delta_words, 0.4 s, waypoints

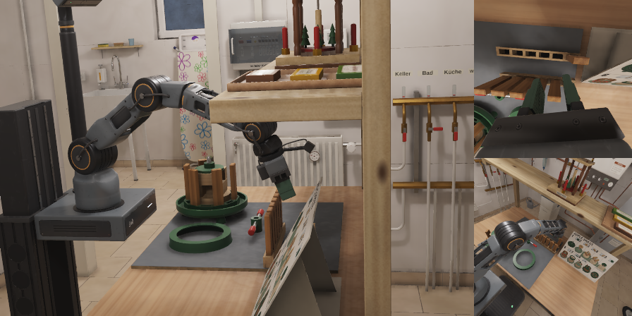R 104 461 1575, 33 94 1, 6 -1 -100, 34. Base. Camera 657, -1 22 97, 100 6 0

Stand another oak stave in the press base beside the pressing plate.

R right 33 down 17 near 55 cw 15 B500500500
